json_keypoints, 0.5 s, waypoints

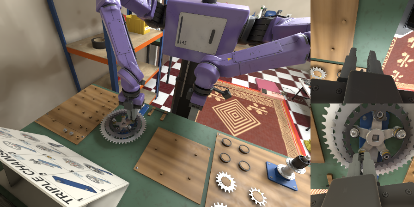R 462 -157 73, 0 0 -100, 22 -98 0, 9. L 373 87 127, 0 0 -100, -100 -1 0, 24. Base. Camera 840 99 546, -70 -28 -65, -43 90 8
{"right": {"points": [462.2, -157.5, 193.2, 458.9, -143.1, 73.2, 465.2, -171.0, 73.1]}, "left": {"points": [373.0, 87.2, 247.3, 351.0, 86.4, 127.3, 395.1, 87.0, 127.3]}, "base": [0.0, 0.0, 0.000]}

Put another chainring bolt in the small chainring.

{"right": {"points": [463.2, -157.7, 191.8, 471.8, -153.0, 71.8, 454.0, -162.1, 71.8]}, "left": {"points": [373.4, 87.3, 246.9, 351.4, 86.5, 126.9, 395.5, 87.1, 126.9]}}
